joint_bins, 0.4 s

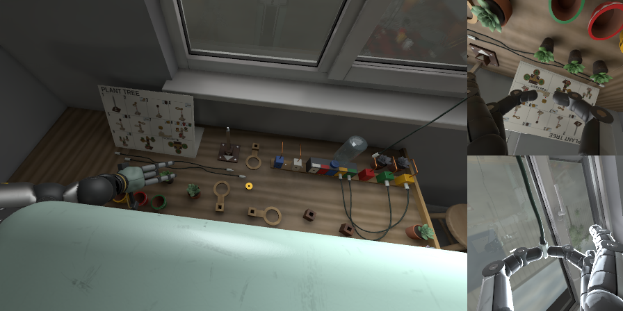R joints 125 87 -81 77 -64 38 -4, 569 -534 1506, 81 56 -20, -51 82 24, 6, tips 0 -13 128, 23 77 145, 0 10 131, -23 78 145. L joints 25 97 -87 141 11 -43 8, 346 353 941, 58 -2 -81, -19 97 -16, 22, tips 0 21 129, 23 -103 129, 0 -19 131, -23 -103 129. Torso joints 846. Base. Camera 119 7 1555, 48 6 -88, 12 -99 0

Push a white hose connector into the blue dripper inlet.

142 169 141 181 119 118 154 0 128 125 130 128 127 128 128 132 132 128 126 128 128 127 129 127 126 128 129 43 128 128 128 128 128 128 128 128 128 128 128 128 128 128 128 128
